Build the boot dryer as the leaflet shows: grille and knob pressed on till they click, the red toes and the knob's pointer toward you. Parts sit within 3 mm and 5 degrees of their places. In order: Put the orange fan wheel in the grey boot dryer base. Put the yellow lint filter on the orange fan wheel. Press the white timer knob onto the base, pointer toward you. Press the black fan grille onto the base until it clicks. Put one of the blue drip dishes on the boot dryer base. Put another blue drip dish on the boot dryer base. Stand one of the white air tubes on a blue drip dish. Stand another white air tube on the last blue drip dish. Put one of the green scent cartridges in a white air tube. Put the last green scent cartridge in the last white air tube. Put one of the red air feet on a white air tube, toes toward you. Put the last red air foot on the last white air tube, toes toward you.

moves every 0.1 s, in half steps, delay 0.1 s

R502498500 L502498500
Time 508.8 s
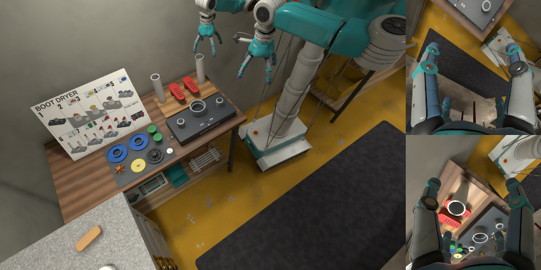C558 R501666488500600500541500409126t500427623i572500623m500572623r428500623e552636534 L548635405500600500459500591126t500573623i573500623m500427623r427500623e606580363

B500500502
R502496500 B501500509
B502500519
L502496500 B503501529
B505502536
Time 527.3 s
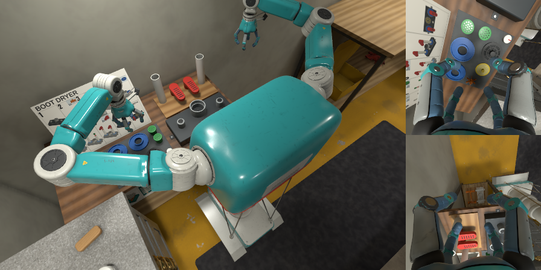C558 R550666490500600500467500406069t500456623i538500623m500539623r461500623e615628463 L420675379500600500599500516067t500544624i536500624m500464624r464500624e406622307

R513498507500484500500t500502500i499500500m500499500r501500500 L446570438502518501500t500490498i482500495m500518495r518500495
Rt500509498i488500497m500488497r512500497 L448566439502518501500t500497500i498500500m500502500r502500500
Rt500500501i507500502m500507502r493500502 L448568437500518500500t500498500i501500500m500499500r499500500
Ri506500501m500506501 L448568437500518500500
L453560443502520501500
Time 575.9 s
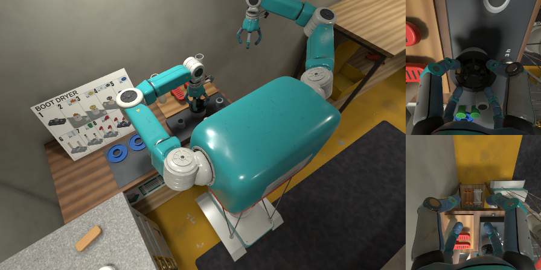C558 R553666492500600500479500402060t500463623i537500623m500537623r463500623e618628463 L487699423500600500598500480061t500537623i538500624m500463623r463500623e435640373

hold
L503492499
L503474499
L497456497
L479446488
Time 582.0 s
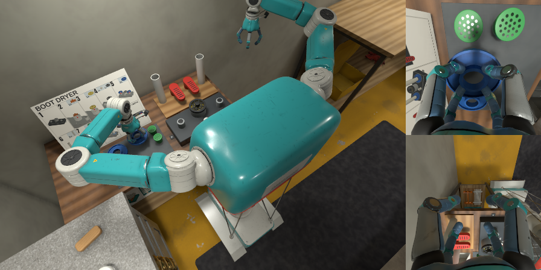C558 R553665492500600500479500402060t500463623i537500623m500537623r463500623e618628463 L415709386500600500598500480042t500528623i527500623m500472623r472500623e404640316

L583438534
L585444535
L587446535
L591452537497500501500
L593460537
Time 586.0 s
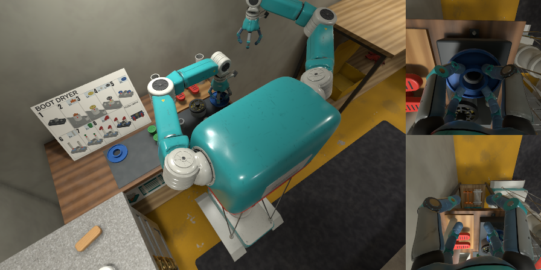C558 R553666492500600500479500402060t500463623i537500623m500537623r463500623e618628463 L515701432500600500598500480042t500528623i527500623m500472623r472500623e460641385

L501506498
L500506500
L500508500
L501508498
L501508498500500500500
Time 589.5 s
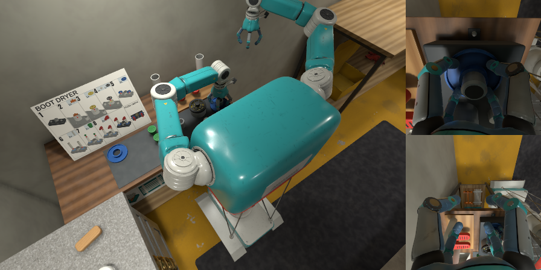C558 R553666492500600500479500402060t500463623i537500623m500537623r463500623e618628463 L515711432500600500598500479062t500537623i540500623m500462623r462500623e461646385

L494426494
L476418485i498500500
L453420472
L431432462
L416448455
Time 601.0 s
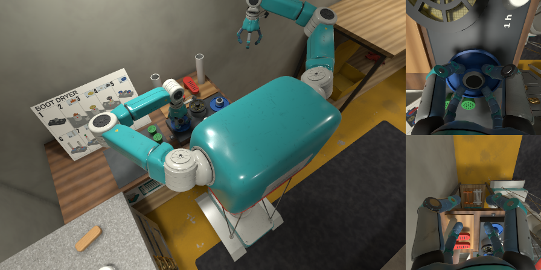C558 R553666492500600500479500402060t500463623i537500623m500537623r463500623e618628463 L467707401500600501598501479042t500528622i527500622m500472623r471500622e416645350

L500508500m496522491r523501490
L501506498m496522491
L501506498m496522491
L501508498m496522491
L501508498m496522491
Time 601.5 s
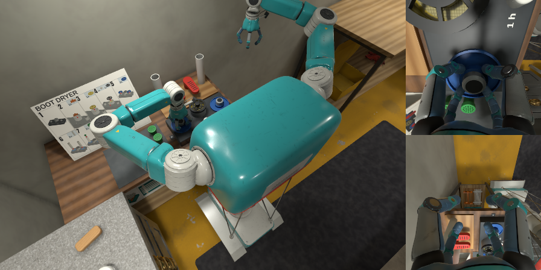C558 R553666492500600500479500402060t500463623i537500623m500537623r463500623e618628463 L467709401499600501598501479042t500528622i527500622m500472623r471500622e416647350

L501506498i480501492m496522491r524501490
L501506498i480501492m496522491r524501490
Li480501492m496522491r524501490
Lm496522491
Lm496522491
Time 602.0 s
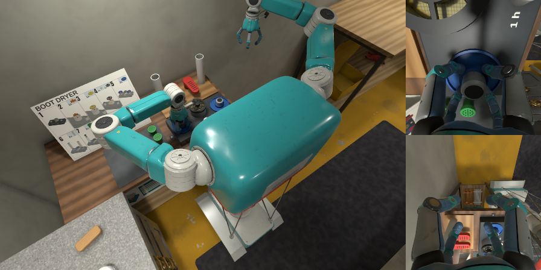C558 R553665492500600500479500402060t500463623i537500623m500537623r463500623e618628463 L467712401500600501598501479042t500528622i527500622m500472623r472500622e416648350

Li480501492m496522491
Lt500488496i484501494m497517494r518501493
Lt500496499i494500499m499506499r506500499
Lt500501500i501500500m500499500r499500500
Lt500502500i502500500m500498500r498500500
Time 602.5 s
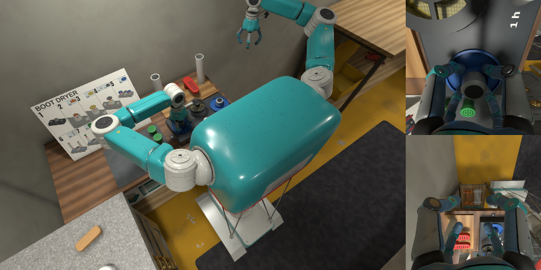C558 R553666492500600500479500402060t500463623i537500623m500537623r463500623e618628463 L467712401500600501598501479043t500528623i527500623m500472623r471500623e416648350

L501500498t500503500i503500500m500497500r497500500
Lt500504500i504500500m500496500r496500500
Lt500507500i507500500m500494500r494500500
Lt500505500
Lr497500500
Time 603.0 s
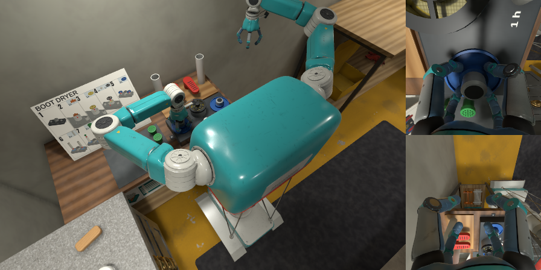C558 R553666492500600500479500402060t500463623i537500623m500537623r463500623e618628463 L467712401499600501598501479051t500532623i531500623m500468623r467500623e416648350

Lm500498500
L500494500
L501476498
L501454498
L501432498
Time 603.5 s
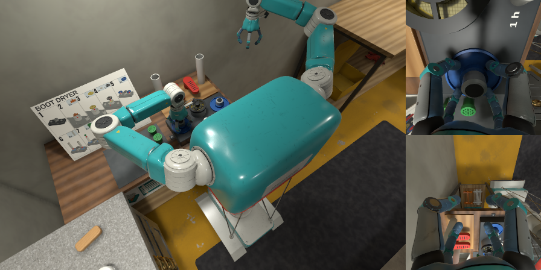C558 R553666492500600500479500402060t500463623i537500623m500537623r463500623e618628463 L467711401500600500598501479059t500536623i536500623m500464623r464500623e416647350

L500418500
L494406511502500501500
L487398525
L477402541
L468412554502500501500
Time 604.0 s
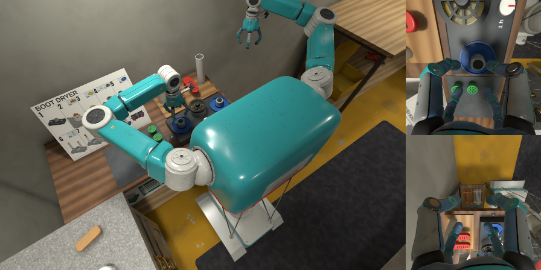C558 R553665492500600500479500402060t500463623i537500623m500537623r463500623e618628463 L465688404499600502598501479059t500536623i536500623m500464623r464500623e416634351

L460424564
L455434573502500501500
L450452580
L447470587504500501500
L444488591
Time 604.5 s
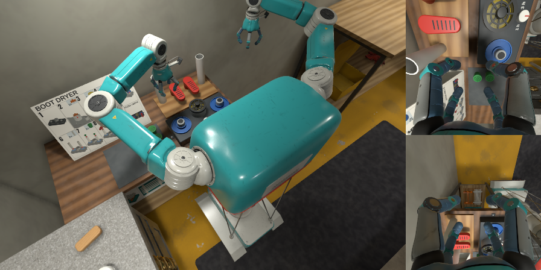C558 R553665492500600500479500402060t500463623i537500623m500537623r463500623e618628463 L453669423499600502598501480059t500536623i536500623m500464623r464500623e421625358

L444502591504500501500
L450512580
L457516567504500501500
L466516554505500504500
L476512538
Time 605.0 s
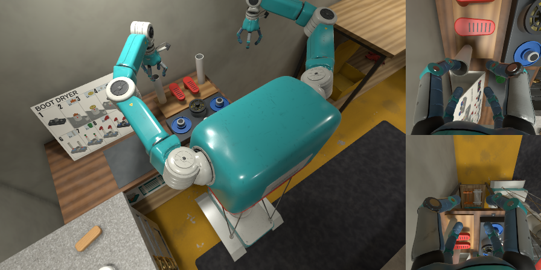C558 R553666492500600500479500402060t500463623i537500623m500537623r463500623e618628463 L439670446499600503598501479059t500536623i536500623m500464623r464500623e436626372

L489504519
L496500505
L499498497502498501500
hold
hold
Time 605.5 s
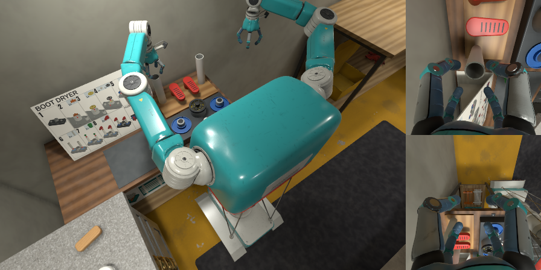C558 R553666492500600500479500402060t500463623i537500623m500537623r463500623e618628463 L435673451498600504598503479059t500536623i536500623m500464623r464500623e442626377

L501514496
L499532496498502499500
L499540496
L501538496499500497500
L501530496
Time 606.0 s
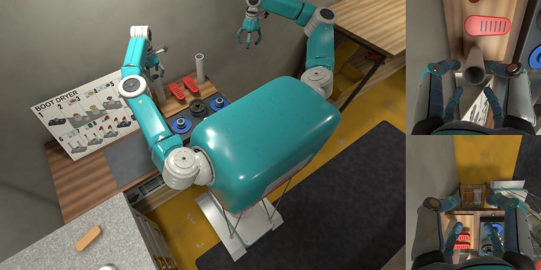C558 R553666492500600500479500402060t500463623i537500623m500537623r463500623e618628463 L435679451498600504598502479059t500536623i536500623m500464623r464500623e441630376

L503520499500500500500
L503510499
hold
hold
hold
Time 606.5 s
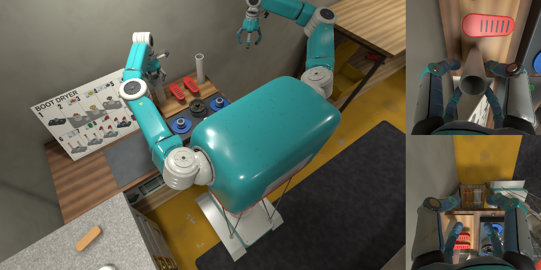C558 R553666492500600500479500402060t500463623i537500623m500537623r463500623e618628463 L435684451499600503598502479059t500536623i536500623m500464623r464500623e441633376

hold
hold
L501494496
hold
hold
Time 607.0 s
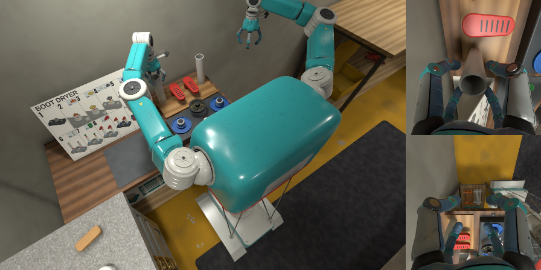C558 R553666492500600500479500402060t500463623i537500623m500537623r463500623e618628463 L435684451499600504598502479059t500536623i536500623m500464623r464500623e440633376

hold
Lt500496500i495500500m500505500r505500500
hold
Lt500496500m500505500
Lt500496500i495500500m500505500r505500500
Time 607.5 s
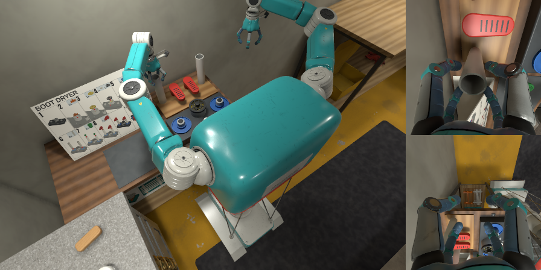C558 R553666492500600500479500402060t500463623i537500623m500537623r463500623e618628463 L435684450499600504598502479054t500534623i534500623m500466623r466500623e440632376

Lt500496500i495500500m500505500r505500500
Lt500496500m500505500
Lt500496500i496500500m500505500r505500500
Lt500496500i496500500m500505500r505500500
Lt500498500i500500501m500500499r499500500
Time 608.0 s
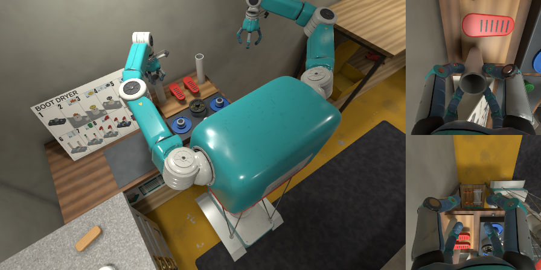C558 R553666492500600500479500402060t500463623i537500623m500537623r463500623e618628463 L435684450499600504598502479043t500528623i528500623m500472623r472500623e440632376

Lt500494498i490500497m500510496r509500497
Lt500488495i480500492m500520492r519500492
Lt500482492i473500486m500527487r527500487
L501490498
L503476499i476500488m500525488r525500488
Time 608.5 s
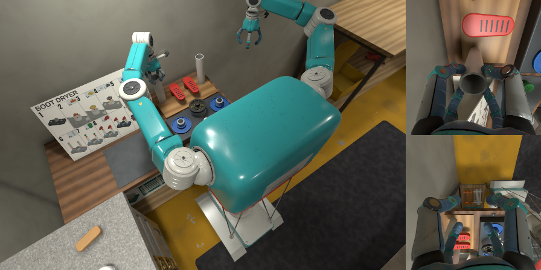C558 R553666492500600500479500402060t500463623i537500623m500537623r463500623e618628463 L435684450499600504598502479039t500526622i526500623m500474622r474500623e440632376

L503456497t500484493
L504442495
L506426489
L512414479
L524418462
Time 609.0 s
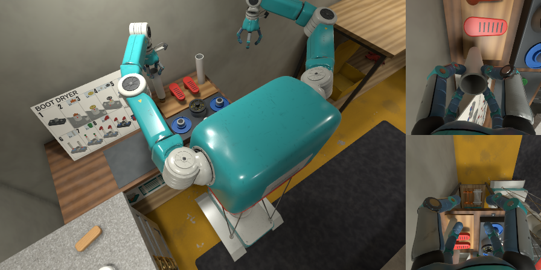C558 R553666492500600500479500402060t500463623i537500623m500537623r463500623e618628463 L435674450499600504598502479038t500526622i525500622m500475622r474500623e441626376

L536434441
L544454424498500499500
L551468416
L554478413
L555484411e462482450
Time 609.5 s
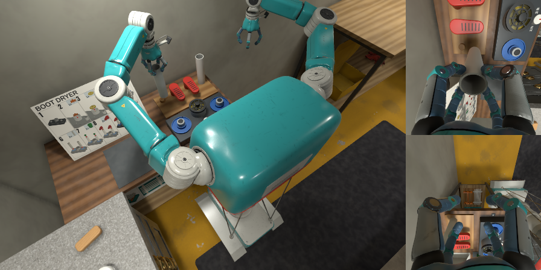C558 R553666492500600500479500402060t500463623i537500623m500537623r463500623e618628463 L445656434499600504598502479038t500526622i525500622m500475622r474500623e429618364

L551486416e472472454
L547488428e481476464
L540490442e486488474
L529494453496500499500
L518494468
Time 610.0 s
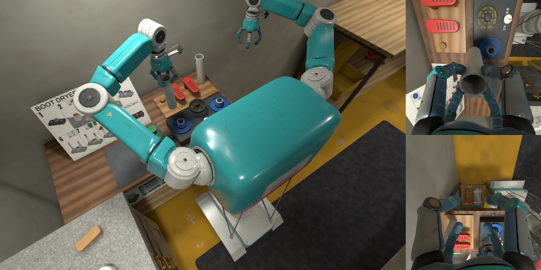C558 R553666492500600500479500402060t500463623i537500623m500537623r463500623e618628463 L457653415499600505598502479038t500526622i525500622m500475622r474500623e421613352

hold
hold
hold
hold
hold
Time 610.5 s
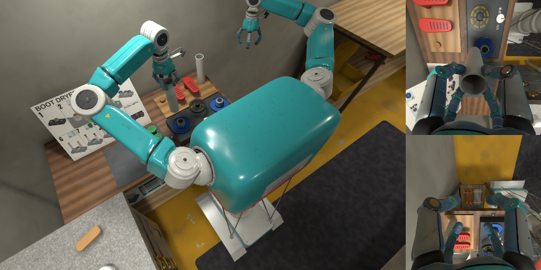C558 R553666492500600500479500402060t500463623i537500623m500537623r463500623e618628463 L460652410499600503598502479038t500526622i525500622m500475622r474500623e420613351

L510504484
L519512471
L524520462
L525526460
L520530469
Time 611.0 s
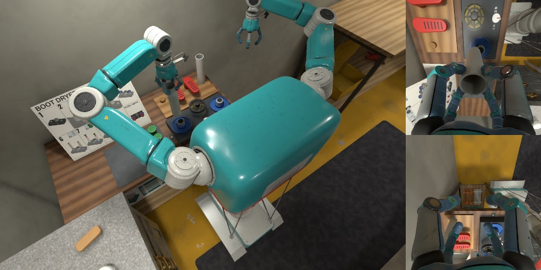C558 R553665492500600500479500402060t500463623i537500623m500537623r463500623e618628463 L464655405499600503598502479038t500526622i525500622m500475622r474500623e419614349

L511530483
L505524493
L501516496
L501506496
Lm499524489
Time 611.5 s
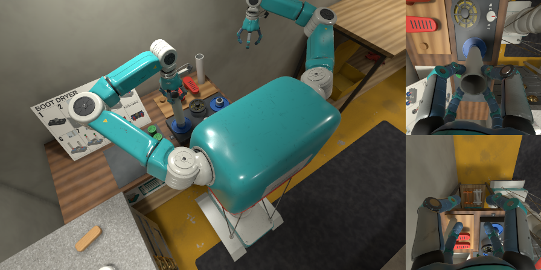C558 R553666492500600500479500402060t500463623i537500623m500537623r463500623e618628463 L466662401499600503598501479038t500526622i525500622m500475622r474500623e417617348

hold
hold
L500498500
L500504500
L502508501
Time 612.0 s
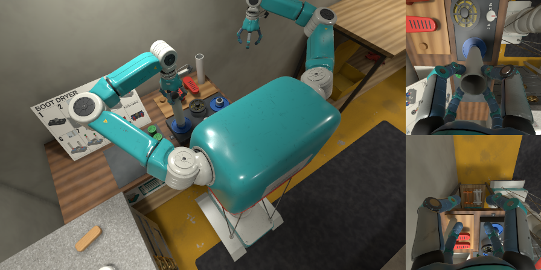C558 R553666492500600500479500402060t500463623i537500623m500537623r463500623e618628463 L466663401499600503598501479038t500526622i525500622m500475622r474500623e417617348

L502508501
L501508498
L501508496
L501508498
L501508498
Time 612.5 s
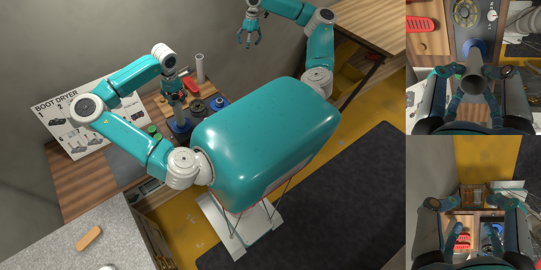C558 R553666492500600500479500402060t500463623i537500623m500537623r463500623e618628463 L466666401499600503598501479038t500526622i525500622m500475622r474500623e416619348

L501508498
L501506498
L501508498
L503508499
L503506499
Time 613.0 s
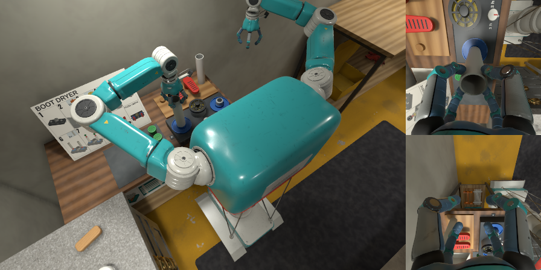C558 R553666492500600500479500402060t500463623i537500623m500537623r463500623e618628463 L466669401499600503598501479038t500526622i525500622m500475622r474500623e416621348

hold
L501496498
hold
hold
hold
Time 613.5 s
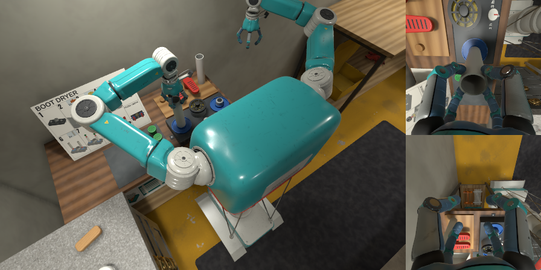C558 R553666492500600500479500402060t500463623i537500623m500537623r463500623e618628463 L466670401499600503598501479038t500526622i525500622m500475622r474500623e416621348

hold
hold
R480496495 Lt500486494i479500491m499521491r522500490
R458494493 L501498498t500494498i491500497m500509497r510500497
R437494492 Lt500501500i501500500m500499500r499500500
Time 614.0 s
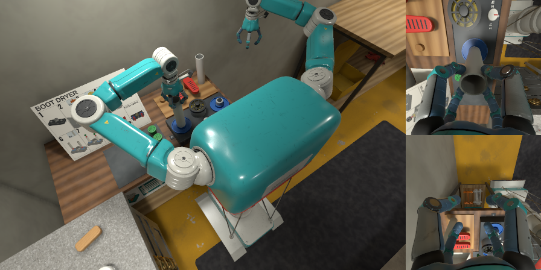C558 R552665492499600500479500402060t500463623i537500623m500537623r463500623e616628463 L466669401499600503598501479038t500526622i525500622m500475622r474500623e416621348

R422496491 Lt500502500i502500500m500498500r498500500
R409498489 Lt500503500i503500500m500497500r497500500
R398500487 Lt500504500i503500500m500497500r497500500
R395504486 Lt500507500i507500500m500493500r493500500
R396506488502498501500 L503494499
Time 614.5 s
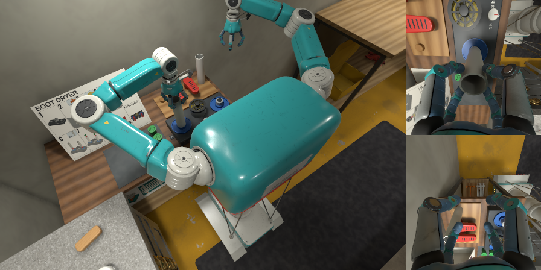C558 R529665490500600499479499402060t500463623i537500623m500537623r463500623e595629465 L466670401499600503598501479045t500530622i529500623m500471623r471500623e416621348

R396508488 L503478499m500495500
R398512487 L499460497i503500500
R409512487 L485446495
R421512489 L468440495r499500500
R439510493 L443448494
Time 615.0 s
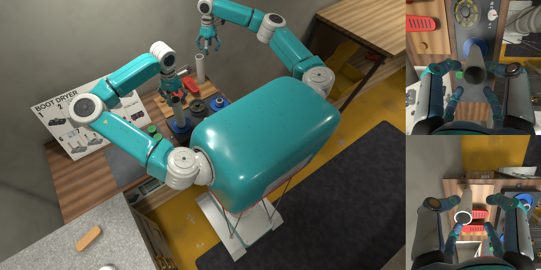C558 R501669487500600499480499402060t500463623i537500623m500537623r463500623e566630459 L465662401499600503598501479057t500535623i535500623m500465623r465500623e416618347

R455506495 L419464494498500499500
R476502496 L411490494
L413516492
L425544495500500500500
L440566496
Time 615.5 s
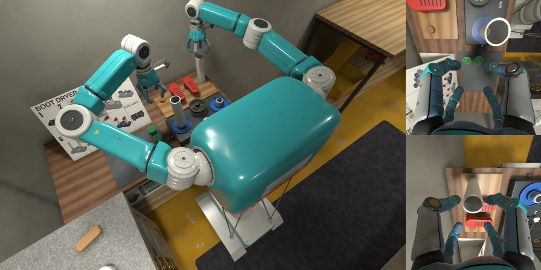C558 R490671486500600500480500402060t500463623i537500623m500537623r463500623e553629451 L446656400500600502598501479057t500535623i536500623m500465623r464500623e411618336

L453582496
L465588498e489536483
L473590497500500500500
L478590496
L482592498
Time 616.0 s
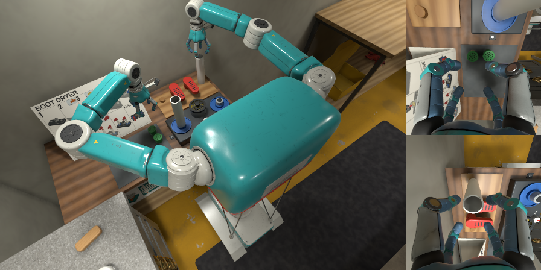C558 R490671486500600500480500402060t500463623i537500623m500537623r463500623e553629452 L432677399500600502598501479057t500535622i536500623m500465623r464500623e407628330

L485592499497498501500
L494582500
L498570499500500500500
L499554497
L501540498
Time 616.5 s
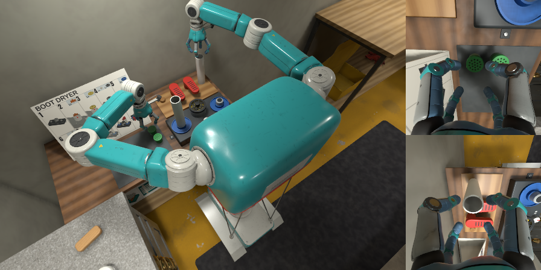C558 R490671486499600500480500402060t500463623i537500623m500537623r463500623e553629452 L428704399500600500598500480057t500535623i536500623m500465623r464500623e407640330

L503520499500500500500
hold
hold
hold
R503512499501500498500
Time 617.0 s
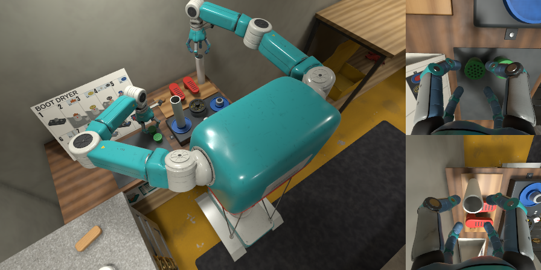C558 R490671486499600500480500402060t500463623i537500623m500537623r463500623e553629452 L428710399500600500598500480057t500535622i536500623m500465623r464500623e407643330

R503528499
R501536498
R501536498
R503528499e501512503
R503518499e504504501
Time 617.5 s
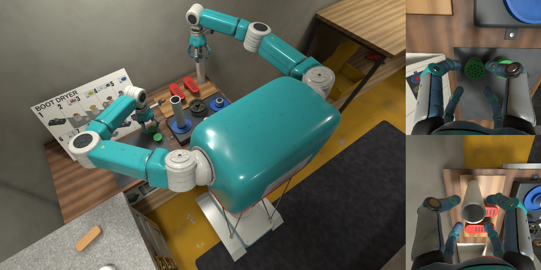C558 R490680486500600500480500402060t500463623i537500623m500537623r463500623e554633452 L428710399500600500598500480057t500535622i536500623m500465623r464500623e407643330

R503508499
hold
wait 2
Rt500504500i496500500m500496500r504500500
Rt500505500i495500500m500495500r505500500
hold
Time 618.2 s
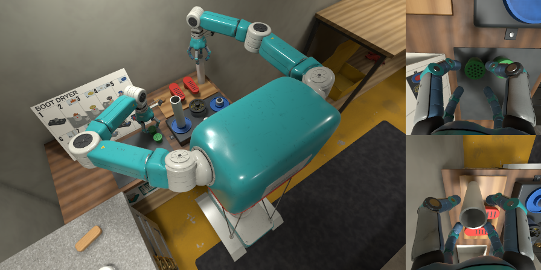C558 R490682486500600500480500402059t500464623i536500623m500536623r463500623e554634453 L428710399500600500598500480057t500535622i536500623m500465623r464500623e407643330

Rt500505500i495500500m500495500r505500500
Rt500505500i495500500m500495500r505500500
Rt500505500i495500500m500495500
Rt500505500i495500500m500495500r505500500
Rt500505500i495500500m500495500r504500500
Rt500499500i500500501m500501500r505500500
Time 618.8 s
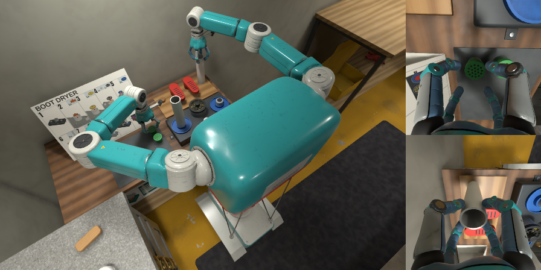C558 R490682486500600500480500402043t500472623i528500623m500528623r471500623e554634453 L428710399500600500598500480057t500535622i536500623m500465623r464500623e407643330

Rt500504498i494500498m500494498r505500498
Rt500511495i484500493m500484493r515500494
Rt500518492i475500488m500475488r523500489
R501494496t500518492i474500487m500474487r525500488
R501482496m500475488
R501468498
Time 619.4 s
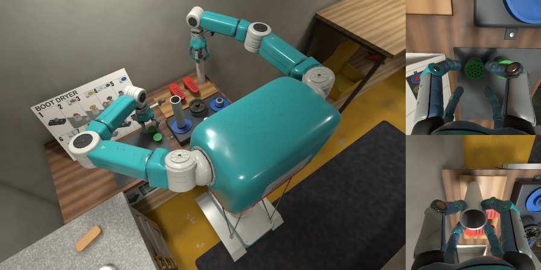C558 R490681486500600500480500402038t500475622i526500622m500526622r474500622e554634453 L428710399500600500598500480057t500535623i536500623m500465623r464500623e407643330

R503452497
R503436491
R511424476
R519422458
R528432440
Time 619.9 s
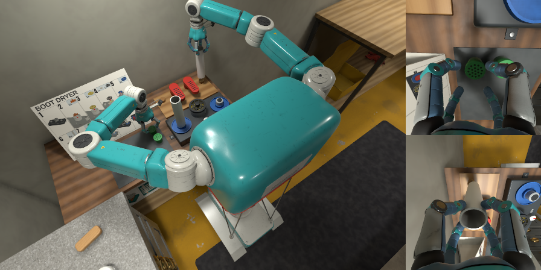C558 R491668484500600500480500402038t500475622i526500622m500526622r474500622e555627453 L428710399500600500598500480057t500535623i536500623m500465623r464500623e407643330

R533444427e551472523
R536456417e557460518
R537466414e553458513
R538474412e543470509 L501498498
R538480412e534474506
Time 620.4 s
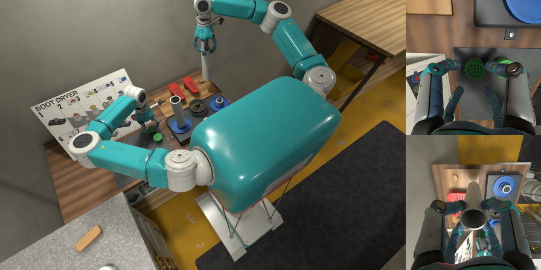C558 R500654462500600501480501402038t500475622i526500622m500526622r474500622e569618458 L428710399500600500598500480057t500535622i536500623m500465623r464500623e407643330

R533484418e530468500
R529488430
R524490445
R519494460
R511496476
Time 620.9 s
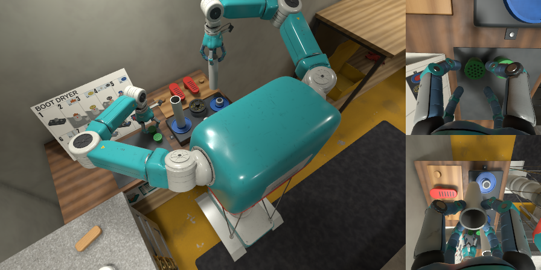C558 R508651443500600501480501402038t500475622i526500622m500526622r474500622e577611459 L428710399500600500598500480057t500535622i536500623m500465623r464500623e407643330

hold
hold
hold
R509504486
R518510473
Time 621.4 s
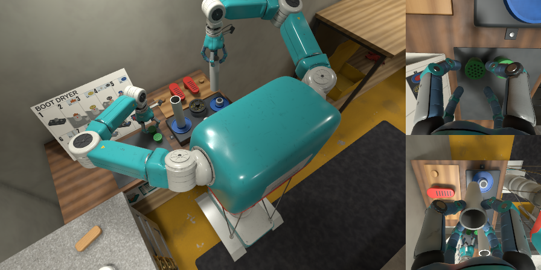C558 R509651442500600500480500402038t500475622i526500622m500526622r474500622e578611459 L428710399500600500598500480057t500535623i536500623m500465623r464500623e407643330

R524518462
R525526460
R519530471
R511530483
R505524493
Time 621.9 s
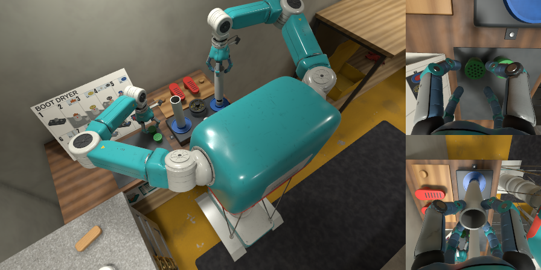C558 R514658433500600500480500402038t500475622i526500622m500526622r474500622e580614460 L428710399500600500598500480057t500535623i536500623m500465623r464500623e407643330

R503516497
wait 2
Rm501476489
hold
R501498498
R501502498e499494497
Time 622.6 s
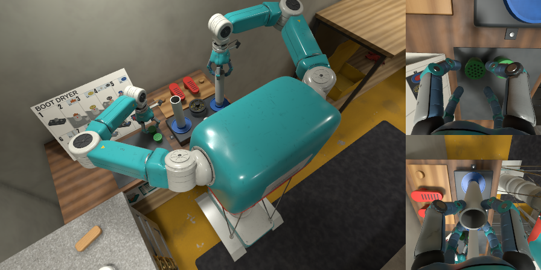C558 R515662433500600500480500402038t500475622i526500622m500526622r474500622e581616461 L428710399500600500598500480057t500535622i536500623m500465623r464500623e407643330

R501506496e498500499
R501508496e497506501
R501508498
R501508498
R501508498
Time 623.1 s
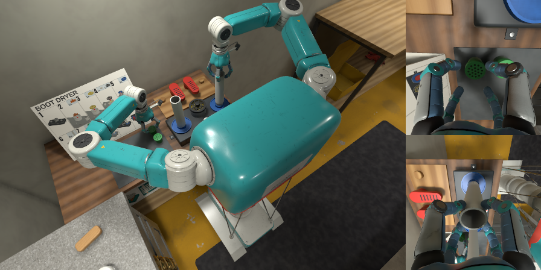C558 R515664433500600500480500402038t500475622i526500622m500526622r474500622e581616461 L428710399500600500598500480057t500535622i536500623m500465623r464500623e407643330

R503508499
R503508499
R501508498
R501508498
R501508498
